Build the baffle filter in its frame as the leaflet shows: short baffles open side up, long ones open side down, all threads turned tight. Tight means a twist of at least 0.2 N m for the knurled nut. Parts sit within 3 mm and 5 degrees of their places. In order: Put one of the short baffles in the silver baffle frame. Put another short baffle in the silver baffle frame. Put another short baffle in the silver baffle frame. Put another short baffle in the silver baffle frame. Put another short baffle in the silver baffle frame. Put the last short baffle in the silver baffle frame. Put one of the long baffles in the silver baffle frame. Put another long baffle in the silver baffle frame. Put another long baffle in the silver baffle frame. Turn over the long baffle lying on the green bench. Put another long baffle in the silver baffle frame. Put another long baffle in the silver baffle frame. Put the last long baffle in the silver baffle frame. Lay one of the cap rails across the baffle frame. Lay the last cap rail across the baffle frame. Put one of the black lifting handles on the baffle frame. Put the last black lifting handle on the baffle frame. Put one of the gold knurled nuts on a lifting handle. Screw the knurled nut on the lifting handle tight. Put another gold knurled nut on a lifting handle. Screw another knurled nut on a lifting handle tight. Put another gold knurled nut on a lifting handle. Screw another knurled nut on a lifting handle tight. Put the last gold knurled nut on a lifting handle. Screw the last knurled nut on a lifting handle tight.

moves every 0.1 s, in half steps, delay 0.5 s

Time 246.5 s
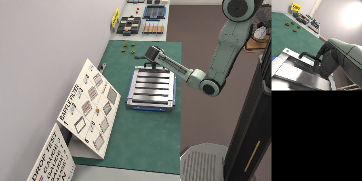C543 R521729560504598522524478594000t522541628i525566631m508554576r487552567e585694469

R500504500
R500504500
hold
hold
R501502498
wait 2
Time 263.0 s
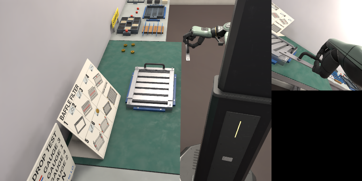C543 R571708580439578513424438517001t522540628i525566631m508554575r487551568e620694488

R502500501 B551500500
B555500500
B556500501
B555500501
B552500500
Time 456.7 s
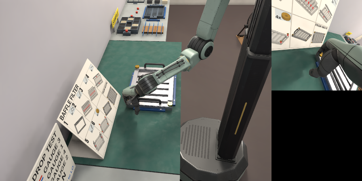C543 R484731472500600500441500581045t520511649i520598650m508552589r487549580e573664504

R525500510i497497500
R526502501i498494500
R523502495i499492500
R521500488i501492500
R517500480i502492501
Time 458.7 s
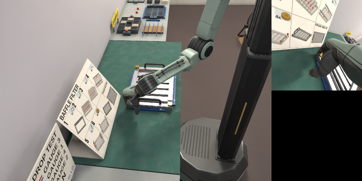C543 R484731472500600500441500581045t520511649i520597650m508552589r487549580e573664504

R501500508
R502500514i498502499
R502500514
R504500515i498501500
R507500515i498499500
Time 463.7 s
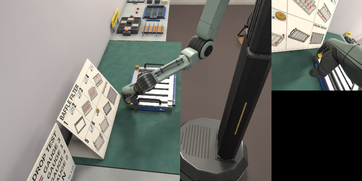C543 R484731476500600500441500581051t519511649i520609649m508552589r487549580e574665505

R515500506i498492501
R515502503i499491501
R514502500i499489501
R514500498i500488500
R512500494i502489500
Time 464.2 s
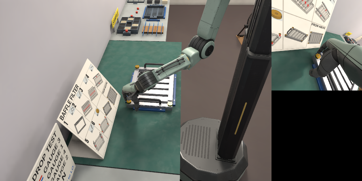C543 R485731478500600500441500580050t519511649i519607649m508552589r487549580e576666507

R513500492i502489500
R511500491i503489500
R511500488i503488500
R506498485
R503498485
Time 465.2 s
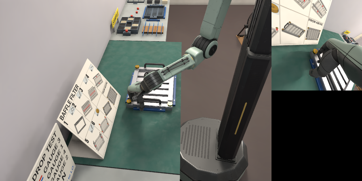C543 R491732478500600500442500581045t519511649i518597650m508552589r487549580e580667509

R498500489i500505500
R493500490i500505500
R491500489i500505500
R491500491
R490500493i500504499
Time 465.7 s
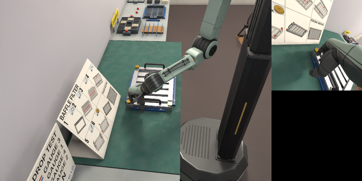C543 R492731474500600500441500581044t519511649i521596651m508552589r487549580e579666508

R491500496i500504499
R490500497
R487500498i500505500
R487500498i500506500
R489500502
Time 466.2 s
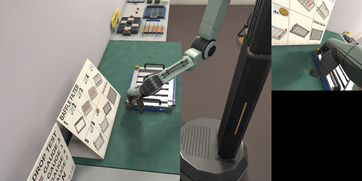C543 R490731472500600500441500581046t519511649i520600650m508552589r487549580e577666506

R487500505i500507500
R487500508
R490500510
R492500511i499507500
R494500513i499508500
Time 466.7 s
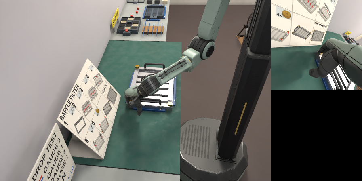C543 R488731470500600500441500581046t519511649i520600650m508552589r487549580e575665504

R494502515
R495502514i499504499
R500500514
R502500514i498502499
R503500517
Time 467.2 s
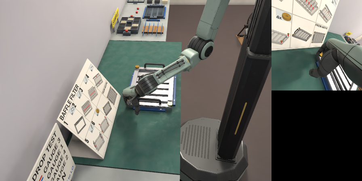C543 R485731472500600500441500581047t520511649i520602650m508552589r487549580e573664503

R504500518i497503500
R506502519
R510502520i496506499
R515502520
R500500500500502500500i495508499
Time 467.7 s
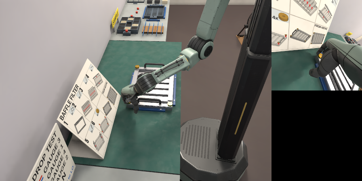C543 R483731474500600499440500580047t519511649i521602650m508552589r487549580e573665505

Ri494507499
Ri495505499
Ri498500500
Ri499498500
Ri500496500
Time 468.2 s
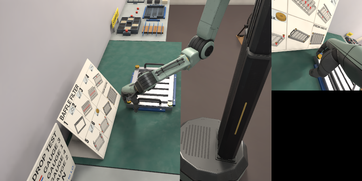C543 R483731476499600499439500579047t519511649i522601650m508552589r487549580e575665506

R503500500501502498500i500495500
R503496500i501494500
R500490500i501493501
R497484505i501493501
R492484514i501493501
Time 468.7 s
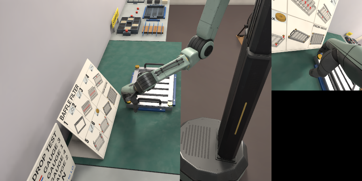C543 R483731476499600499440500580050t519511649i517608649m508552589r487549580e574665506

R484486526i501498500
R478486531i501501500
R476490530
R479494527
R487498518i500501500
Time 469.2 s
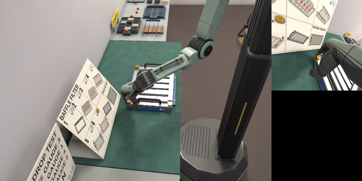C543 R483729476500600499441500581047t519511649i518601650m508552589r487549580e574665505

R493500510
hold
hold
hold
Rt500499500i501502500m500500501
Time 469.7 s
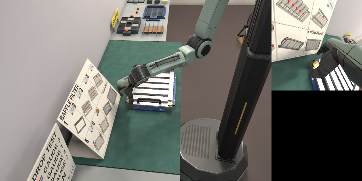C543 R477726484500600499441501581047t520511649i519601650m508552589r487549580e572665507

Rt500493501i503508501m499502516
Rt500485501i506513501m498516541
Rt500481499i507518499m499552554
Rt500484498i507511500m501567541
Ri505509499m502546518
Ri503505499m502526501
Rm501511499
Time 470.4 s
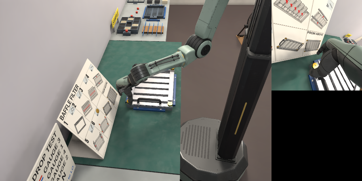C543 R477726485500600499441500581051t519509649i520605650m507552594r487549580e572665508

Ri501500500m500502499
R502500501t500503501i500496501m500494500
R504500501502500501500t500507501i500492501m500490500
R507500500t500510501i500491500m500489500
R508500499t500511500i500490499m500489500
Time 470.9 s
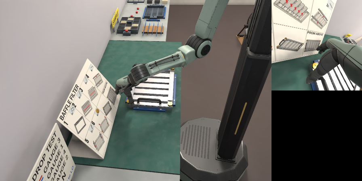C543 R477726485500600499441500581115t519487648i530624650m508619651r487549580e572665508

R508500499502500501500t500510500i500490500m500489500
R510500500t500510500i500490500m500489500
R510502500503500500500t500510500i500490500m500489500
R510502500t500511500i500490500m500490500
R508502499t500511500i500490500m500490500
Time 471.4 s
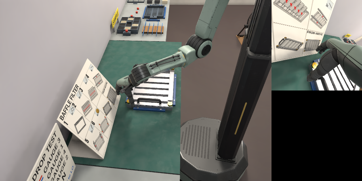C543 R477726485499600500441499581102t519494649i530616650m508614650r487549580e573665508

R506502499502500501500t500510500i500489500m500489500
R504504501t500510500i500489500m500489500
R504504501t500510500i500489500m500490500
R503504500t500510500m500495500
R500504500t500510500i500495500m500497500
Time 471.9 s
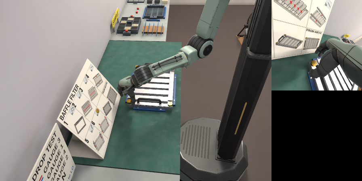C543 R480727485499600502441498581068t519511649i530600650m508596650r487549580e574665508

R500504500500498500500t500504500i500496500
R500504500t500500499i500499500
R500504500t500503499i500497499m500497499r500500499
Rt500502500i500499500m500499500r500499500
R500502500t500502500i500499500m500499500
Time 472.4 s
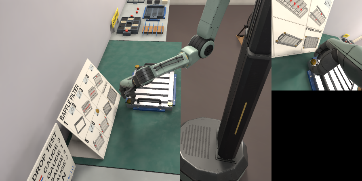C543 R481728485498600503441497581036t519527649i530583650m508581650r487549580e575666509

R500504500500498500500t500505499i500497499m500498499r500500498
R500504500t500500501i501500500m500501500r500500501
R500504500500498500500i500501500r500500501
R500504500t500498501
R500504500500498500500
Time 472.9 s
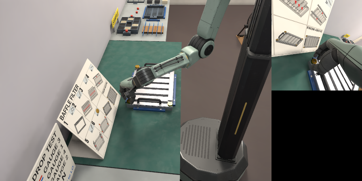C543 R481729485498600503440497580027t520533648i530579650m508578650r487549579e576666509

R500506500
R500506500500498500500
R500506500
R502506501500498500500
hold
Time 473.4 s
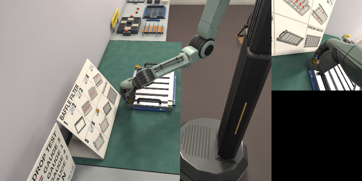C543 R481730485498600503439497579027t519533649i530579650m508579650r487548580e576666509

hold
hold
hold
hold
hold
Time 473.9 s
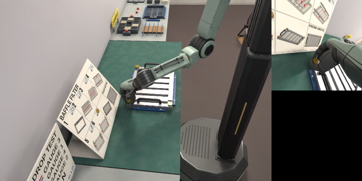C543 R481731485498600503437497578027t519533649i530579650m508579650r487548580e576666509

hold
R498500499
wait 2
Rt500502499i500501500
Rt500505499i500498500m500496500
R501500498497500500500t500506500i500496500m500495500
Rt500503500m500495500
R500502500500500500500t500500501i500496500m500500499
Rt500506498i500498499m500496498
Rt502521493i499492497m500489495r500500497
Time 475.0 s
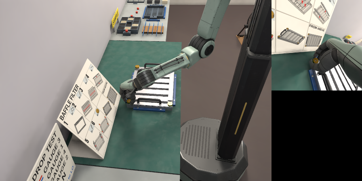C543 R481732484498600503437497578026t520535649i530580650m508579650r487548580e576666509

Rt503528490i498489497m499486495r500500496
Rt503526491i498489497
R498498499500508500500t502525491r500500496
R500498500500516500500m500487495
R500498500500518500500r500500497
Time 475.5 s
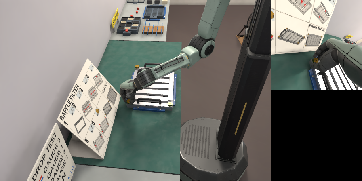C543 R481732484498600502437497578019t520538649i531576649m508577650r487548580e576666509

R500498500500518500500r500501497
R499498502500518500500
R499498502500518500500r500501497
R500498500500518500500t505526490i498489496m500486494r500501497
R500498500501518498500t507530488i498487495m500484493
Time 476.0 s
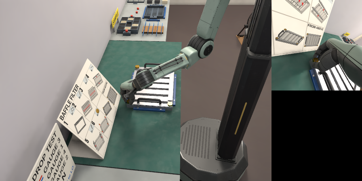C543 R481732484498600502444497583016t519541648i530575649m507576650r487548574e575665508

R500498500501518498500t508533485i498485494m500482492r500501498
R502498501498518499500t509535484r500502499
R502498501498518499500
R499498502500518500500t510534485m499481492
R499498502500518500500
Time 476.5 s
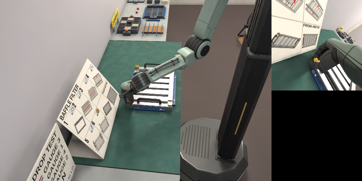C543 R481732484498600503459497591015t516541648i531574649m508576650r487550569e570664505

R500498500500520500500
R500498500500520500500
R500498503500518500500t511534484m498481491
R499498502500518500500
R502498501500520500500t512534484i496485494
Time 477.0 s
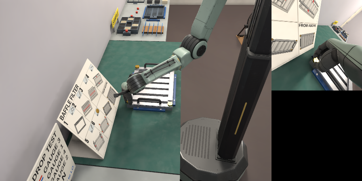C543 R481732484499600503474497597014t516541648i532573649m509576650r487552568e565661501

R500498503500520500500
R500498503498518499500
R500498503498518499500
R500498503500520500500t513534485
R502498501500520500500
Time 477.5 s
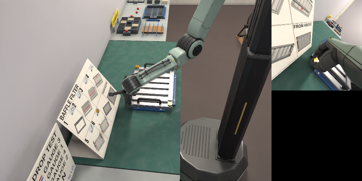C543 R481732484499600503492497600013t516542647i532573649m507576650r487552568e559658498

R502498501500520500500
R502498501500520500500
R502498501500518500500
R502498501498512499500
hold
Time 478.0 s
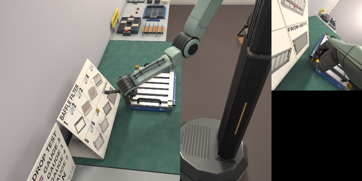C543 R481732484500600503509497600014t516542647i532573649m507575649r487552568e554655496

Rt514534484i496484494
hold
Rt511526489i497487495m500486494
Rt503509497i499496498m500495498
Rt499500500i501500500m500501500
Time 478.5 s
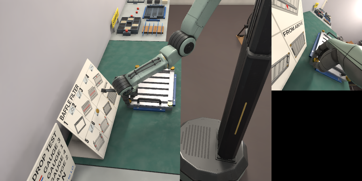C543 R480732484500600502522498597014t517542647i532573649m507576649r487552568e549651494

Rt499500500i500501500
Rt499500500
Rt500500499i499501500m500501500
Rt500498500i499503500m500503500
Rt500498500m500504500
Rt500498500i500503500m500502500
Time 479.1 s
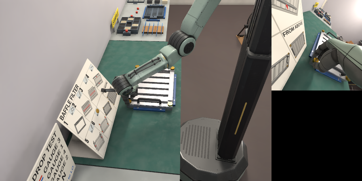C543 R480732484500600502522498597017t517539648i532575649m507577650r487552568e549651494

Rm500499500
Ri501500500m500498500
Rt501497500i500499500r500498505
Rt502497501m501500500r500497508
Ri499500501r500497508
Rt502499501r500499506
hold
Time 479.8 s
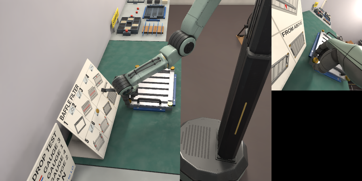C543 R481732484500600502523498597024t517536648i532580649m507580650r487552568e549651494

Rr500500502
Rt500498500i500501500m500501500
R500494500t500495500i500505500m500505500r500500501
R500484500t500492500i500508500m500508500r500500501
R500464500t500490500i500510500m500510500
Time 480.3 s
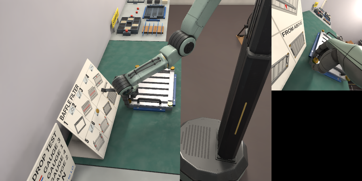C543 R481732484500600502523498597027t519533649i531579650m508579650r487549577e549651494

R500448500500500503500t500489500i500511500m500511500
R498448489497500515500t500491500m500509500
R497454476491500530500m500505500
R498458469490500542500
R497464456487502552500i499501500
R496468440488504555500
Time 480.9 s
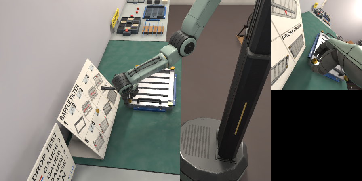C543 R481727484500600502523498597043t519525649i531587650m508587650r487548579e550652495

R495468425496506547500i500501500
R495468420508506530500
R499474433517504510500
R500482451522502496500
R502486470519500494500
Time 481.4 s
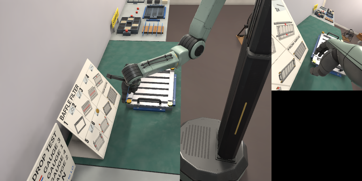C543 R478714477469595494522513597059t519517649i531595650m508596650r487548579e563660499

R504490483512500494500
R502496494505500496500
hold
R500500500
hold
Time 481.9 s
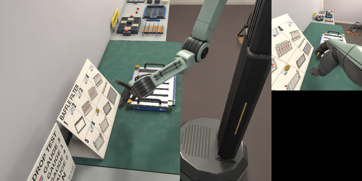C543 R477706459449586505523508597060t519516649i531596650m508596650r487548579e563655487

hold
hold
hold
hold
hold
